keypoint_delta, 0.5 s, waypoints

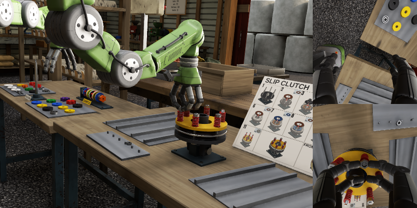R 112 271 1125, 0 100 0, -52 0 85, 13, tips 19 -15 130, 18 14 130, -18 10 128, -18 -9 129. L -428 215 1585, 0 100 0, 46 -1 89, 126, tips 19 74 147, 18 -74 147, -18 -74 146, -18 74 147. Base. Camera 1250, 1 22 98, 100 -6 0

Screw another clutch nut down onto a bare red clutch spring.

R499501481474499512529499489t500502500i501496498m500500500r500500500 L500500500t500499501i500501500m500500500r500501499 B500500500
